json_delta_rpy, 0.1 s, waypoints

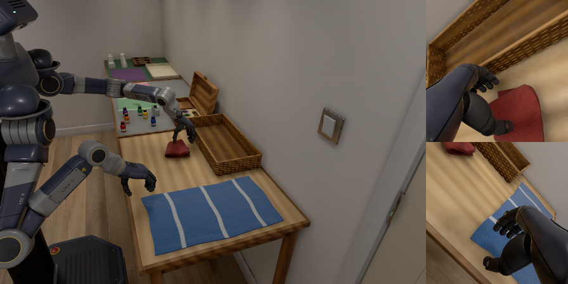R 345 -208 857, 5 1 -100, 97 24 5, 50, tips 15 14 124, 21 79 125, 4 80 125, -12 80 121, -28 81 109. L 599 97 840, -19 -2 -98, -97 -12 19, 72, tips 15 -4 124, 21 -91 126, 4 -90 125, -13 -90 122, -28 -90 109. Base. Camera 280 -1014 1507, 34 80 -50, 93 -37 4

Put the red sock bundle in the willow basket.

{"right": {"position": {"x": 0.5, "y": -0.1, "z": -0.1}, "rotation": {"roll": -0.2, "pitch": -0.1, "yaw": 0.0}, "thumb": {"thumb_x": 0.2, "thumb_y": 0.6, "thumb_z": 0.1}, "middle": {"middle_x": 0.0, "middle_y": 0.1, "middle_z": 0.0}, "ring": {"ring_x": 0.0, "ring_y": 0.2, "ring_z": 0.0}, "little": {"little_x": 0.1, "little_y": 0.2, "little_z": 0.0}}, "left": {"position": {"x": 0.0, "y": 0.0, "z": 15.0}, "rotation": {"roll": -0.2, "pitch": 0.6, "yaw": 0.5}, "grip": 1.00, "thumb": {"thumb_x": 0.0, "thumb_y": 16.0, "thumb_z": -1.0}, "index": {"index_x": 0.0, "index_y": -14.4, "index_z": -1.3}, "middle": {"middle_x": 0.0, "middle_y": -16.4, "middle_z": -0.2}, "ring": {"ring_x": 0.0, "ring_y": -16.8, "ring_z": -0.2}, "little": {"little_x": 1.1, "little_y": -11.6, "little_z": -5.3}}}
